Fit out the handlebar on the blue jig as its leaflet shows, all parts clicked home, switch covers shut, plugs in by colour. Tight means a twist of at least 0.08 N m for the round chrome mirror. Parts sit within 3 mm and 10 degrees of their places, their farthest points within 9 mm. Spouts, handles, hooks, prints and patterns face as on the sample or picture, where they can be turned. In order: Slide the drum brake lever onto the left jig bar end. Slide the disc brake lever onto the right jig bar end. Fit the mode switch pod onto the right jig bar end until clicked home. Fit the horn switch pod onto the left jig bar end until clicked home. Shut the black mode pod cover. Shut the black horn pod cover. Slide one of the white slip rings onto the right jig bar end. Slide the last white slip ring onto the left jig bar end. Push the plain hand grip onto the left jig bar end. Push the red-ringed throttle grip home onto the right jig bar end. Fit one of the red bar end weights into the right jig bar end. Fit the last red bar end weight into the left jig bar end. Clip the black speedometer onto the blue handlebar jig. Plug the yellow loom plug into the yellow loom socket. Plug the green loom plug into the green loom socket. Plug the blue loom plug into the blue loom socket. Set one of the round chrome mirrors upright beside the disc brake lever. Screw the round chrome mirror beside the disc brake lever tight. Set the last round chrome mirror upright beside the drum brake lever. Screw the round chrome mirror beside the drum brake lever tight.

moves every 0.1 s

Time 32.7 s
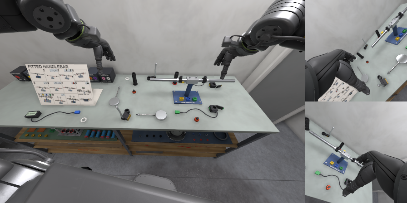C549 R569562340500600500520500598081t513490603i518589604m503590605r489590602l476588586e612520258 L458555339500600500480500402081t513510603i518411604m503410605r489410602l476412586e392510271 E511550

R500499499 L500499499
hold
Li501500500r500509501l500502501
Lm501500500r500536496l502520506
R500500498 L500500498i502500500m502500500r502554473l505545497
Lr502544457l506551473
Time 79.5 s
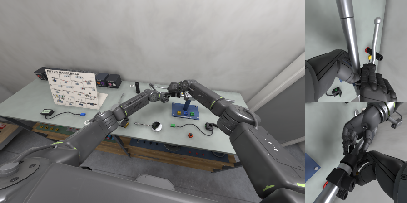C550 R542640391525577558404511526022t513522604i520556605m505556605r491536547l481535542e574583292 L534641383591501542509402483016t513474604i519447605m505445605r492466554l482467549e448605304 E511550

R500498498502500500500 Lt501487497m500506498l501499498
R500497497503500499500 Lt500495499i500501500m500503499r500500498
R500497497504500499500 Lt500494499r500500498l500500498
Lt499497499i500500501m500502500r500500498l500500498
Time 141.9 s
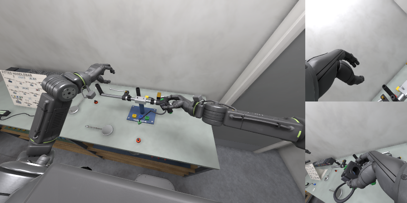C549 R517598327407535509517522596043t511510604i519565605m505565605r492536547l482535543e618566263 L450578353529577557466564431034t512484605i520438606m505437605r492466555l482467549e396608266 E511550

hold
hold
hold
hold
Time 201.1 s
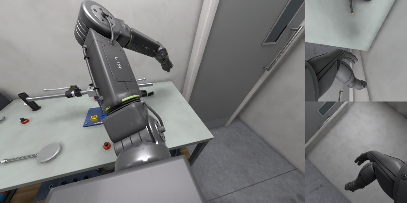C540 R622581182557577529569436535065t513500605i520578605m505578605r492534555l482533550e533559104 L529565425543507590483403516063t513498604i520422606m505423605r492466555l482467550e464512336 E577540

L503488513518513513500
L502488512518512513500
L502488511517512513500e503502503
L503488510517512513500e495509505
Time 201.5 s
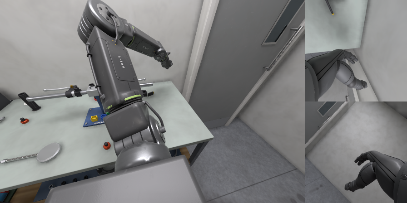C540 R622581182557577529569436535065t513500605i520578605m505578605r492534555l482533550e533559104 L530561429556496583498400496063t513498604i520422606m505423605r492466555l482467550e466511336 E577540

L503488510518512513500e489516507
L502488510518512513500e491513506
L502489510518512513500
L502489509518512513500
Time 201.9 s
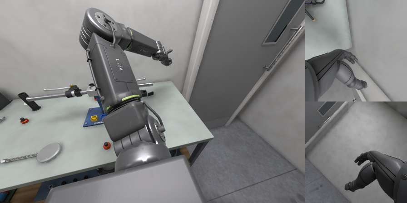C540 R622581182557577529569436535065t513500605i520578605m505578605r492534555l482533550e533559104 L532557432568489572511404475063t513498604i520422606m505423605r492466555l482467550e464515338 E577540

L503489508518512513500
L502490507517511514500
L502491506517511514500
L501492505517511514500
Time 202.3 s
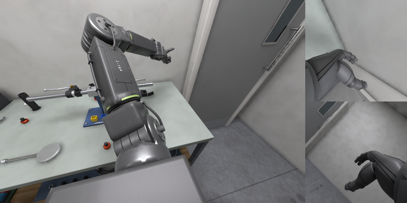C540 R622581182557577529569436535065t513500605i520578605m505578605r492534555l482533550e533559104 L534554435579488560521414454063t513498604i520422606m505423605r492466555l482467550e463518340 E577540

L502493505517512514500
L501493504517512514500
L501493504517512514500
L501494502517511514500
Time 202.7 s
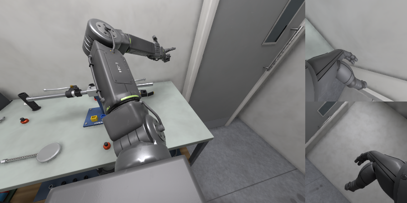C540 R622581182557577529569436535065t513500605i520578605m505578605r492534555l482533550e533559104 L535552436588491546526429435063t513498604i520422606m505423605r492466555l482467550e462520341 E577540

L501495502517511514500
L501497501517511514500
L500497501517512514500
L500498500517512514500
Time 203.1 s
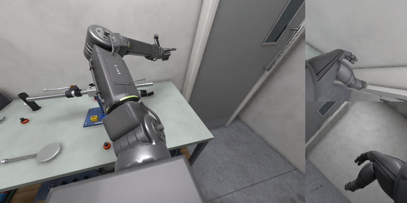C540 R622581182557577529569436535065t513500605i520578605m505578605r492534555l482533550e533559104 L536551436595498532526448419063t513498604i520422606m505423605r492466555l482467550e460524342 E577540

L500499499517512514500
L499500498517511515500
L499501498517511515500
L498502497516512515500e501503502
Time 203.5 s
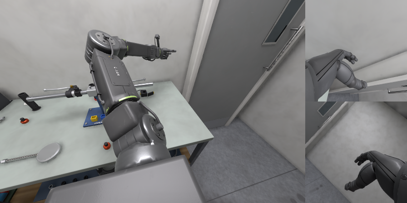C540 R622581182557577529569436535065t513500605i520578605m505578605r492534555l482533550e533559104 L536551436598509520522469407063t513498604i520422606m505423605r492466555l482467550e459527343 E577540

L498503497516513514500
L497504497516513514500
L497505496516513514500e504499502
L495506495515513515500
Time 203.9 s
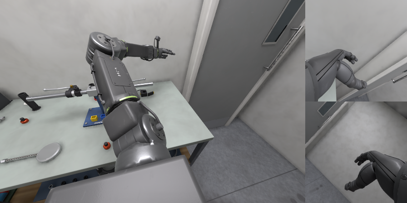C540 R622581182557577529569436535065t513500605i520578605m505578605r492534555l482533550e533559104 L535553435597522508510490401063t513498604i520422606m505423605r492466555l482467550e460528344 E577540

L495507495515513515500
L494508494515514515500e507496501
L494509494515514515500
L492510493514514515500e508495502
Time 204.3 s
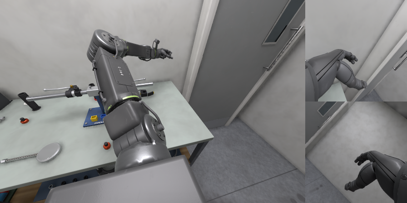C540 R622581182557577529569436535065t513500605i520578605m505578605r492534555l482533550e533559104 L533557433592538498495508400063t513498604i520422606m505423605r492466555l482467550e462526344 E577540

L492511492514514515500e507496502
L491512492513514515500e507497502
L491513491513515515500e508497502
L489514491513515515500e508498503
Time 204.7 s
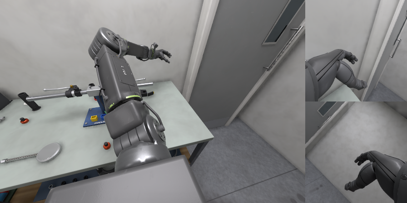C540 R622581182557577529569436535065t513500605i520578605m505578605r492534555l482533550e533559104 L531561430583555491476522405063t513498604i520422606m505423605r492466555l482467550e464525345 E577540

L488515491513516515500e509497503
L487515490512516515500e508498503
L486515490511517515500e511497503
L484516489511517515500e512497504
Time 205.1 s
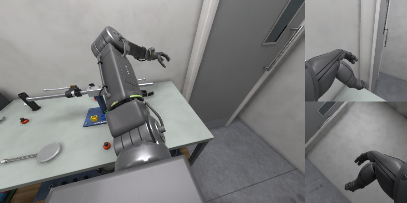C540 R622581182557577529569436535065t513500605i520578605m505578605r492534555l482533550e533559104 L526567427571570486455529416063t513498604i520422606m505423605r492466555l482467550e467525346 E577540

L482516489510518515500e511499504
L481517488510518515500e512499504
L480516489508517514500e511500504
L485511492506512510500
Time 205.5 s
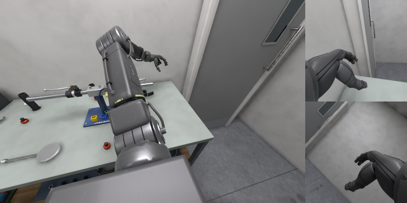C540 R622581182557577529569436535065t513500605i520578605m505578605r492534555l482533550e533559104 L519574424554582482434529430063t513498604i520422606m505423605r492466555l482467550e471524347 E577540

hold
L497502497
L499500498
hold
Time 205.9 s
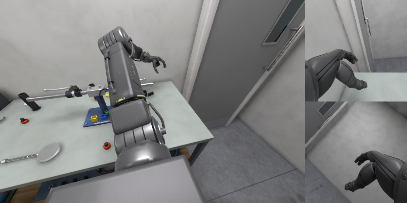C540 R622582182557577529569436535065t513500605i520578605m505578605r492534555l482533550e533559104 L517576423549585482429527435063t513498604i520422606m505423605r492466555l482467550e471524347 E577540

hold
hold
L491506495502506505500e507500502
L483512491504513510500e509503504
L476517488506518514500
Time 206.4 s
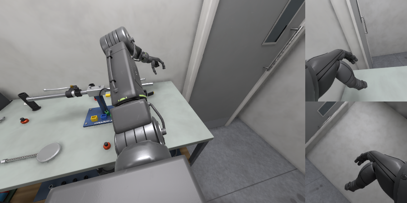C540 R622581182557577529569436535065t513500605i520578605m505578605r492534555l482533550e533559104 L514578421542589480422524442063t513498604i520422606m505423605r492466555l482467550e473524348 E577540

L474518487506519515500
L472519486505519515500
L470520485505519515500
L469522485505520515500
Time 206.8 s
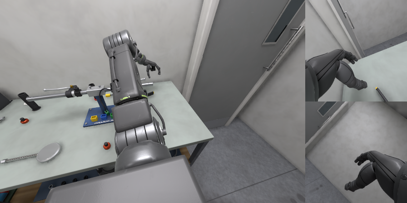C540 R622581182557577529569436535065t513500605i520578605m505578605r492534555l482533550e533559104 L504585417522595480408513462063t513498604i520422606m505423605r492466555l482467550e474526349 E577540

L467526484505519515500
L464530484505517513500e503504503
L462532485504513511500e502504503
L464532488502508507500
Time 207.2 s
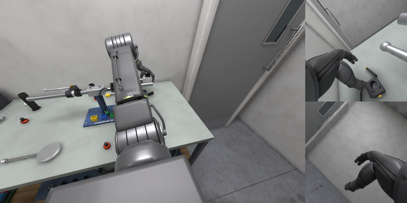C540 R622581182557577529569436535065t513500605i520578605m505578605r492534555l482533550e533559104 L491595412505598483402501480063t513498604i520422606m505423605r492466555l482467550e474527350 E577540

L469528491
L480519494
hold
R500500499 L496502498
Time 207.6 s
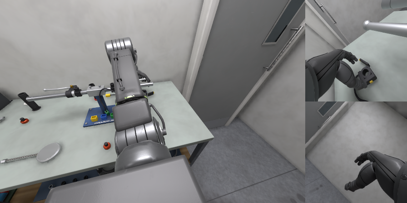C540 R622581182557577529569436535065t513500605i520578605m505578605r492534555l482533550e533559104 L485602411503598483402499482063t513498604i520422606m505423605r492466555l482467550e473530350 E577540

hold
hold
hold
L500510498
L501521496
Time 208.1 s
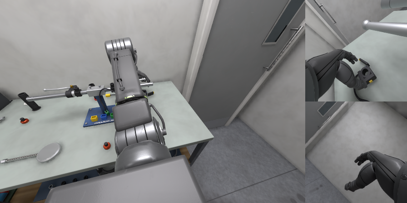C540 R622581182557577529569436535065t513500605i520578605m505578605r492534555l482533550e533559104 L485602411502598483402499482063t513498604i520422606m505423605r492466555l482467550e473530351 E577540

L501528495
L501528495
L500525495
L500523495
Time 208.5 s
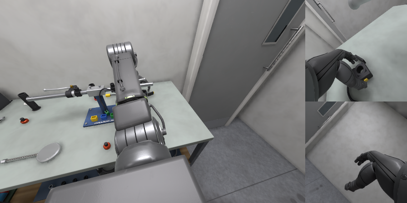C540 R622581182557577529569436535065t513500605i520578605m505578605r492534555l482533550e533559104 L485612409502598483402499482063t513498604i520422606m505423605r492466555l482467550e472534352 E577540

L500515496
hold
hold
Lt500495500i500501500m500503500
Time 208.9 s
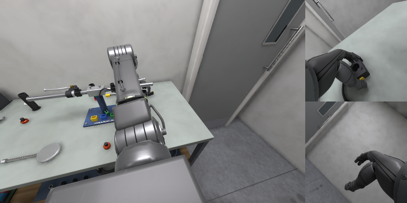C540 R622581182557577529569436535065t513500605i520578605m505578605r492534555l482533550e533559104 L485616408502598483402499482063t513498604i520422606m505423605r492466555l482467550e472536352 E577540

Lt500493500i500504500m500505500
Lt500493500m500505500
Lt500494500i500504500m500505500
Lt500495500i500504500m500505500
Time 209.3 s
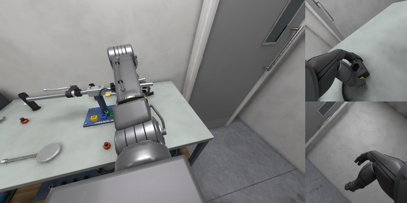C540 R622581182557577529569436535065t513500605i520578605m505578605r492534555l482533550e533559104 L485616408502598483402499482051t513491604i520426606m505428605r492466555l482467550e472536352 E577540

Lt500495500i500504500m500505500
Lt500496500i500504500m500505500
Lt500501500i500504500m500502500
Li500504500m500499500
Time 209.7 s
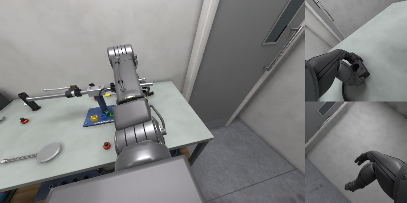C540 R622581182557577529569436535065t513500605i520578605m505578605r492534555l482533550e533559104 L485616408502598483402499482044t513489604i520432606m505432605r492466555l482467550e472536352 E577540

Li500505500
Li500505500
Lt500492499i500504499m500505499
Lt502476496i499509498m500512497r500500498l500500498
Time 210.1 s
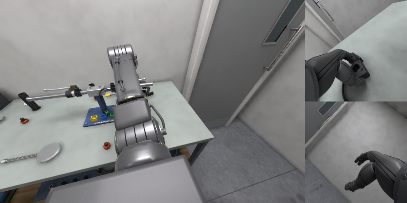C540 R622581182557577529569436535065t513500605i520578605m505578605r492534555l482533550e533559104 L485616408502598483402499482042t512489604i520434605m505433605r492466555l482467550e472536352 E577540

Lt503463489i498516496m500518495
Lt504462488i498519496m499518495r500500497
Lt504462486i498521495m499520494l500500498
Lt503466489i498519496m500518495r500500498
Lt502473492i498515497m501514496r500500498l501500498
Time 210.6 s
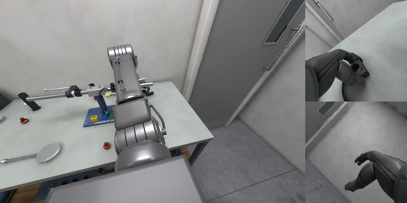C540 R622581182557577529569436535065t513500605i520578605m505578605r492534555l482533550e533559104 L485616408502598483402499482039t513486604i520435605m505434605r492466552l482467547e472536352 E577540

Lr500500498l501499498
Lr500500498
Lr500500498l500500498
L499495499
L499488499r500499498l500500498
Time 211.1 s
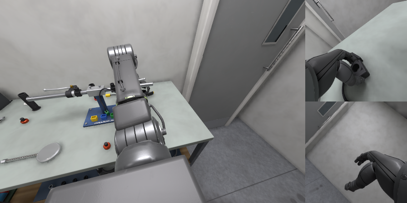C540 R622581182557577529569436535065t513500605i520578605m505578605r492534555l482533550e533559104 L485615408502598483402499482040t513487604i520435605m505434605r492466549l482466544e472535352 E577540

L500481499
L500478499
L500481499t503470492i498516497m499515496r499499499l500499499
L499488499t503467489i498518496m499517495
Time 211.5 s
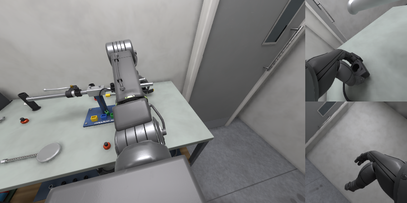C540 R622581182557577529569436535065t513500605i520578605m505578605r492534555l482533550e533559104 L485609408502599483402499482040t513487604i520435605m505434605r492465548l482465543e473532351 E577540

Lt504464487i498519495m499518494
Lt504462486i498520495m500519494r500499499
hold
hold
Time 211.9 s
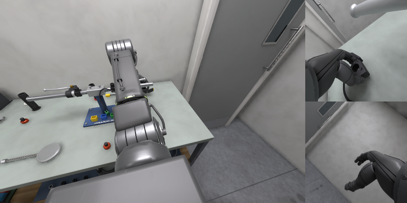C540 R622581182557577529569436535065t513500605i520578605m505578605r492534555l482533550e533559104 L485608408502598483402499482039t513486604i520435605m505434605r491464547l482465542e473531351 E577540

R499499499 L500498499
R499496499e500495500 L500495499e498496499
R499491499e500491500 L500490499e498491499
R500486498e500485500 L499484499e498485500
R500480498e500480500 L499479499e500480500
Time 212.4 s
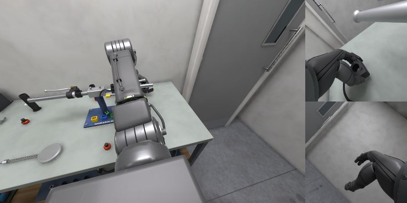C540 R622581182557577529569436535065t513500605i520578605m505578605r492534555l482533550e533559104 L485608408502598483402499482039t513486604i520435605m505434605r491464547l482465542e472531350 E577540

R500475499e500476500 L499474499e500476500
R499471499e500474500 L500470499e500473499
R499469499e500474500 L500468499e500471499
R499469499e500473500 L500468499e500471499
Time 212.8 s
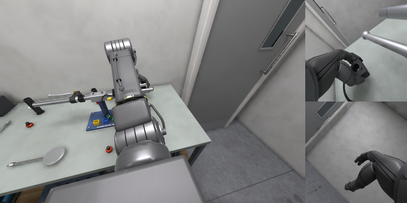C540 R622580182557577529569436535065t513500605i520578605m505578605r492534555l482533550e533558104 L485607408502598483402499482039t513486604i520435605m505434605r491464547l482465542e472530350 E577540

R500471499e500473500 L499470499e500472500
R500471499e500472500 L499470499e500472500
R500473499e500472500 L499472499e500473500
R499473499e500473500 L500472499e500473500
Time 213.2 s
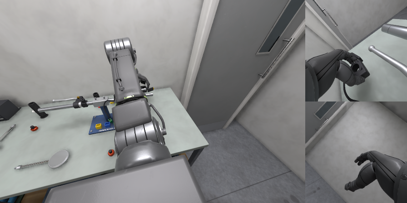C540 R622579182557577529569436535065t513500605i520578605m505578605r492534555l482533550e533558104 L485606408502598483402499482039t513486604i520435605m505434605r491464547l482465542e472530350 E577540

R499474499e500474500 L500474499e500474500
R499473498e500474500 L500472499e500473500
R500473498e500473500 L499473499e500473500
R500473498e500472500 L499471499e500472500
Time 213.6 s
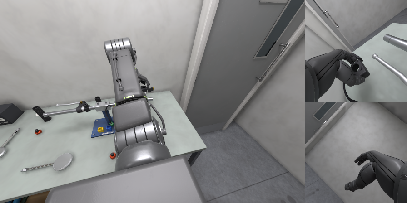C540 R622580182557577529569436535065t513500605i520578605m505578605r492534555l482533550e533559104 L485606408502598483402499482039t513486604i520435605m505434605r491464547l482465542e472530350 E577540

R500471499e500471500 L499471499e500472500
R499472499e500472500 L500471499e500472500
R499472499e500472500 L500471499e500472500
R499472499e500472500 L500471499e500472500
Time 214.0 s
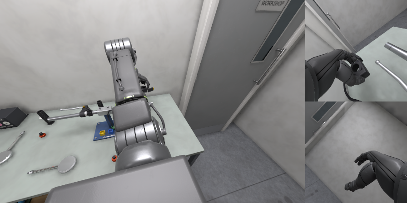C540 R622580182557577529569436535065t513500605i520578605m505578605r492534555l482533550e533558104 L485607408502598483402499482039t513486604i520435605m505434605r491464547l482465542e472530350 E577540

R499471499e500472500 L499470499e500471500
R499472499e500471500 L499471499e500471500
R500471499e500471500 L499470499e500471500
R500471498e500470500 L500469499e500471500
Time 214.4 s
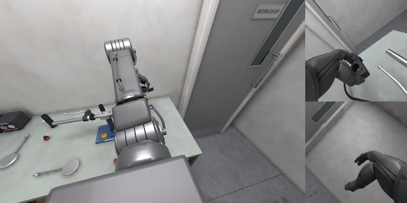C540 R622580182557577529569436535065t513500605i520578605m505578605r492534555l482533550e533559104 L485607408502598483402499482039t513486604i520435605m505434605r491464547l482465542e472530350 E577540

R500471498e500471500 L500470499e500471500
R499471498e500471500 L500470499e500471500
R499472499e500471500 L499471498e500471500
R499472499e500472500 L499471498e500471500
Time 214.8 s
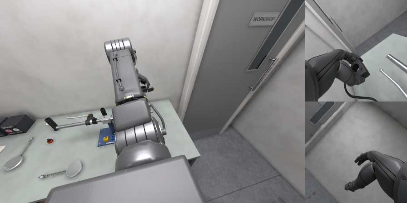C540 R622580182557577529569436535065t513500605i520578605m505578605r492534555l482533550e533559104 L485607408502598483402499482039t513486604i520435605m505434605r491464547l482465542e472530350 E577540

R499472499e500472500 L499472499e500472500
R499474499e500472500 L499474499e500473501
R499478498e500473500 L500477499e500476501
R500484498e500479500 L500483499e500482501
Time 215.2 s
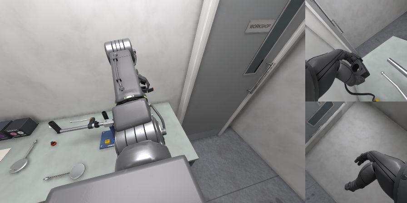C540 R622581182557577529569436535065t513500605i520578605m505578605r492534555l482533550e533559104 L485608408502598483402499482039t513486604i520435605m505434605r491464547l482465542e472531350 E577540

R500490498e500487500 L500488499
Lt503462486
L499496498
R499499499
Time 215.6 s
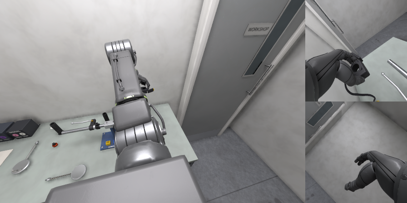C540 R623582182557577529569436535065t513500605i520578605m505578605r492534555l482533550e533559104 L485608408502598483402499482039t512486604i521435605m505434605r491464547l482465542e472531351 E577540

hold
hold
hold
hold
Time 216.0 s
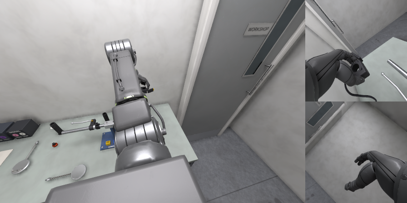C540 R622582182557577529569436535065t513500605i520578605m505578605r492534555l482533550e533559104 L485608408502598483402499482039t512486604i521435605m505434605r491464547l482465542e472531350 E577540

hold
L499486499
L499474499
L499461499500499499500
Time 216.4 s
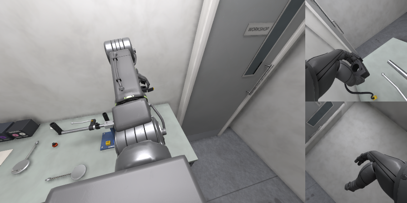C540 R622581182557577529569436535065t513500605i520578605m505578605r492534555l482533550e533559104 L485605408502598483402499482039t512486604i521435605m505434605r491464547l482465542e472530350 E577540

L499454498499496497500
L499448498498490494500
L498444498496485492500
L497443499496482490500
